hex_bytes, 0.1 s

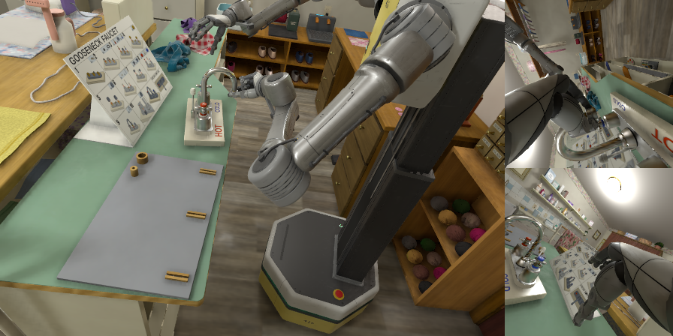R -129 448 1213, -40 79 -47, -52 -62 -60, 104, tips 9 -10 133, 25 112 135, 6 113 135, -11 113 131. L 0 504 964, -83 47 29, -33 0 -94, 9, tips 15 -32 134, 17 -67 135, 7 -48 70, -11 -45 61. Base. Camera 1479, 8 66 75, 99 -12 0

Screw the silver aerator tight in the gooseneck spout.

8008008008008008000008008008008008008008008008008008008007FC7FD8096707FB725FFF800800800800800800800800800800800800800800800
